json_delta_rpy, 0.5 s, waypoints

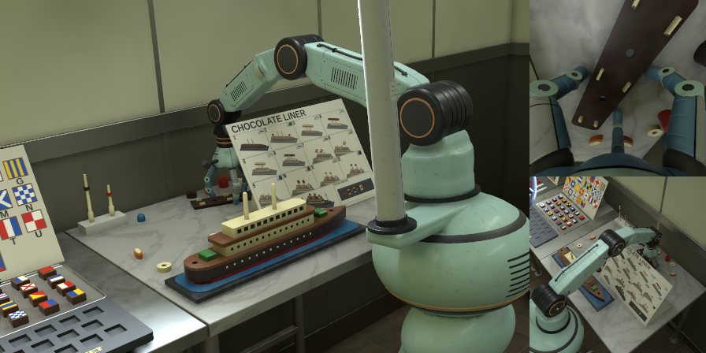R 657 46 834, 2 0 -100, 94 -35 2, 93, tips 0 -55 147, 47 27 147, -47 27 146. Base. Camera -776 1048 1430, 75 -59 -30, -63 -77 -6

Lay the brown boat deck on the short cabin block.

{"arm": {"position": {"x": 0.2, "y": -0.1, "z": -3.1}, "rotation": {"roll": -0.2, "pitch": -0.3, "yaw": 0.0}, "grip": 0.52, "thumb": {"thumb_x": 0.0, "thumb_y": 6.2, "thumb_z": -0.3}, "index": {"index_x": -9.4, "index_y": -4.9, "index_z": -0.2}, "middle": {"middle_x": 9.5, "middle_y": -5.9, "middle_z": 0.0}}}
